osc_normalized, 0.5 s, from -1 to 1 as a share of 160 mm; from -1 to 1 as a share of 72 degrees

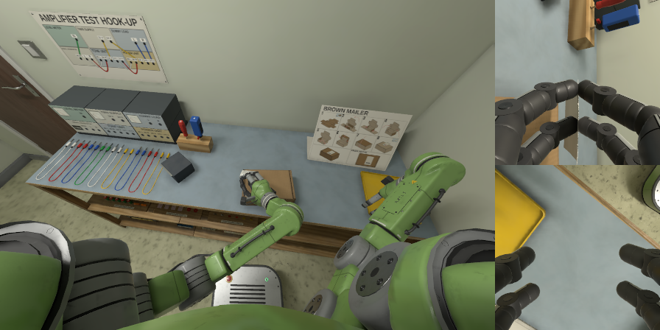R 371 -489 172, 7 -5 -100, -51 85 -8, 70, tips 18 -43 145, 18 43 145, -18 43 145, -18 -43 145. L 457 14 193, 76 50 -41, 50 -5 87, 0, tips 18 7 145, 18 -7 145, -18 -6 146, -18 8 146. Base. Camera 104 3 783, 58 1 -81, 2 -100 0

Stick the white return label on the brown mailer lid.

[0.003, -0.010, -0.006, 0.000, 0.000, 0.000, -0.11, 0.000, 0.000, 0.000, 0.000, 0.000, 0.000, 0.000, 0.000, 0.000, 0.000, 0.000, 0.000, 0.065, -0.505, -0.208, -0.002, -0.004, 0.084, 1.00, 0.000, 0.000, 0.000, 0.000, 0.000, 0.000, 0.000, 0.000, 0.000, 0.000, 0.000, 0.000, 0.000, 0.000, 0.000]
